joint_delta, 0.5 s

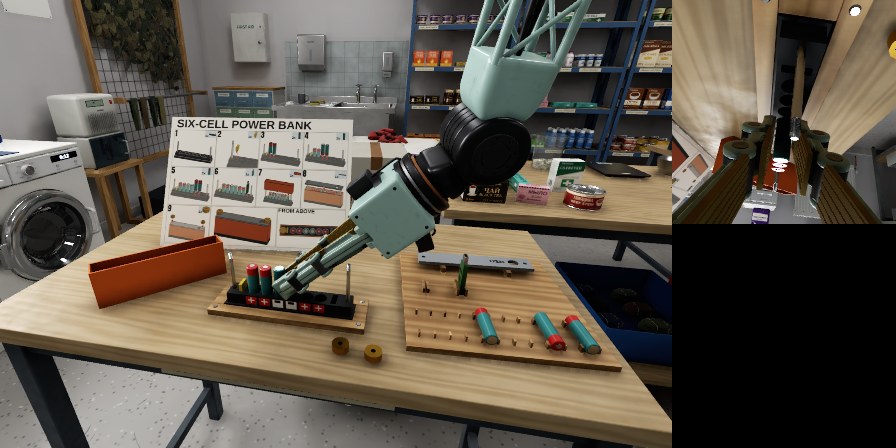R joints 54 56 110 -66 -41 -163, 709 -577 60, 74 1 -67, -1 100 0, 22. Torso joints 223. Base. Camera 552 -119 363, 17 -90 -40, -98 -19 1

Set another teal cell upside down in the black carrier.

R499499499499502502507 B500500500
